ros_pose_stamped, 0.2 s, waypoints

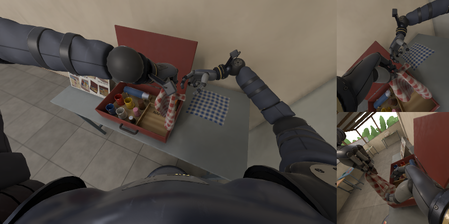R 473 -117 348, -66 64 -40, 70 72 0, 52, tips 15 14 124, 24 80 125, 6 80 125, -10 40 66, -21 39 59. L 425 -27 403, 13 -12 -98, -74 65 -17, 0, tips 15 -41 125, 24 -53 126, 4 -49 126, -10 -43 56, -22 -42 51. Base. Head -3 58. Camera 119 -4 727, 53 -3 -85, -5 -100 0
right_pose: {position: {x: 0.4729, y: -0.1171, z: 0.3475}, orientation: {x: -0.315, y: -0.776, z: -0.206, w: 0.506}}
right_gripper: {position: 0.0516}
right_thumb: {thumb_x: 0.0153, thumb_y: 0.0136, thumb_z: 0.1242}
right_index: {index_x: 0.0238, index_y: 0.0803, index_z: 0.1254}
right_middle: {middle_x: 0.0061, middle_y: 0.0801, middle_z: 0.1255}
right_ring: {ring_x: -0.0097, ring_y: 0.0404, ring_z: 0.0661}
right_little: {little_x: -0.0213, little_y: 0.0386, little_z: 0.0593}
left_pose: {position: {x: 0.4254, y: -0.0273, z: 0.4028}, orientation: {x: -0.411, y: 0.907, z: -0.081, w: 0.034}}
left_gripper: {position: 0.0000}
left_thumb: {thumb_x: 0.0151, thumb_y: -0.0406, thumb_z: 0.1252}
left_index: {index_x: 0.0237, index_y: -0.0529, index_z: 0.1257}
left_middle: {middle_x: 0.0036, middle_y: -0.0492, middle_z: 0.1258}
left_ring: {ring_x: -0.0101, ring_y: -0.0429, ring_z: 0.0558}
left_little: {little_x: -0.0219, little_y: -0.0418, little_z: 0.0510}
base: {forward: 0.0000, left: 0.0000, turn_left: 0.000}
head: {pan: -0.053, tilt: 1.013}

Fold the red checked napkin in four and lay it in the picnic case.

right_gripper: {position: 0.0514}
right_thumb: {thumb_x: 0.0148, thumb_y: 0.0144, thumb_z: 0.1247}
right_index: {index_x: 0.0241, index_y: 0.0800, index_z: 0.1252}
right_middle: {middle_x: 0.0061, middle_y: 0.0801, middle_z: 0.1254}
right_ring: {ring_x: -0.0098, ring_y: 0.0404, ring_z: 0.0662}
right_little: {little_x: -0.0207, little_y: 0.0387, little_z: 0.0587}
left_pose: {position: {x: 0.4253, y: -0.0274, z: 0.4028}, orientation: {x: -0.412, y: 0.907, z: -0.081, w: 0.034}}
left_thumb: {thumb_x: 0.0178, thumb_y: -0.0668, thumb_z: 0.1140}
left_index: {index_x: 0.0206, index_y: -0.0404, index_z: 0.1204}
left_middle: {middle_x: 0.0051, middle_y: -0.0373, middle_z: 0.1192}
left_ring: {ring_x: -0.0102, ring_y: -0.0432, ring_z: 0.0554}
left_little: {little_x: -0.0215, little_y: -0.0418, little_z: 0.0510}
head: {pan: -0.053, tilt: 1.011}
